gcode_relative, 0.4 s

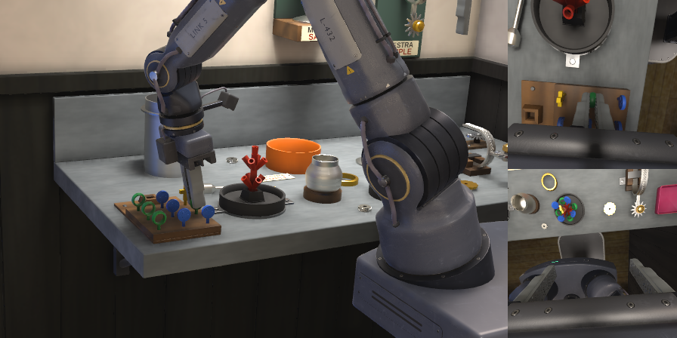R 307 -133 327, 0 0 -100, 0 -100 0, 110. L 392 368 43, 0 -21 -98, -100 -1 0, 8. Base. Camera -792 911 499, 84 -46 -29, -46 -88 6

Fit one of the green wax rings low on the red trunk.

T2 G91 G1 X0.6 Y-1.1 Z10.6 A0.0 B0.0 C0.0 S0.0
